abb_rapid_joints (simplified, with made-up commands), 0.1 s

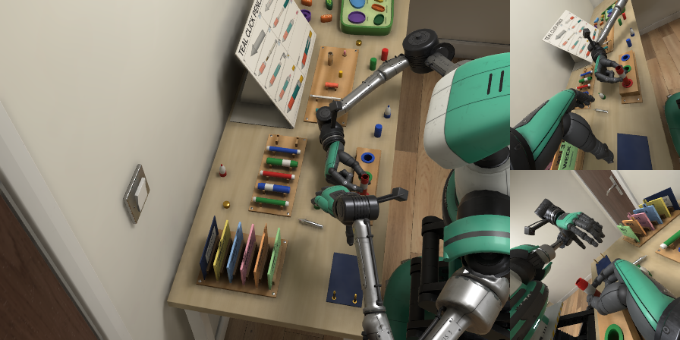R joints 79 63 -84 110 161 -63 -16, 350 -62 84, -85 50 -15, 51 86 0, 4, tips 15 34 124, 15 62 125, 7 45 62, -10 43 56, -22 42 50. L joints 91 65 -56 139 92 -72 14, 389 86 137, 0 0 -100, -49 87 0, 96, tips 15 12 123, 21 -106 124, 4 -106 125, -13 -107 122, -28 -104 102. Torso joints 128. Base. Camera 352 859 1298, 18 -60 -78, -98 -21 -6
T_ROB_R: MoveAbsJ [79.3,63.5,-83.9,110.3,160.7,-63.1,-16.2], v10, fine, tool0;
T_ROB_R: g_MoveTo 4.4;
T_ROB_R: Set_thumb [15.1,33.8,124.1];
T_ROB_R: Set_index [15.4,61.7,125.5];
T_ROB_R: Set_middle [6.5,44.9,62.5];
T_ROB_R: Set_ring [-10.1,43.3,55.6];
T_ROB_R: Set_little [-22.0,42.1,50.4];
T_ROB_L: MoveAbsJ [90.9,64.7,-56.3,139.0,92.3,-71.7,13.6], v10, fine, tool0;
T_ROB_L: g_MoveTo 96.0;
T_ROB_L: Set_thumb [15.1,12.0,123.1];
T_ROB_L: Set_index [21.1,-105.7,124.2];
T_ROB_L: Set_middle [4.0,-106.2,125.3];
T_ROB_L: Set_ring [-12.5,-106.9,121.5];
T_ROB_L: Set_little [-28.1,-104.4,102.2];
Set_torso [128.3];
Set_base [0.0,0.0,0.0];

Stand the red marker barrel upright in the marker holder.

T_ROB_R: MoveAbsJ [78.6,63.2,-84.1,109.9,160.5,-63.1,-16.9], v40, fine, tool0;
T_ROB_R: g_MoveTo 0.0;
T_ROB_R: Set_thumb [16.8,49.2,118.8];
T_ROB_R: Set_index [18.2,46.3,119.6];
T_ROB_R: Set_ring [-10.2,43.6,55.4];
T_ROB_R: Set_little [-21.7,42.1,50.3];
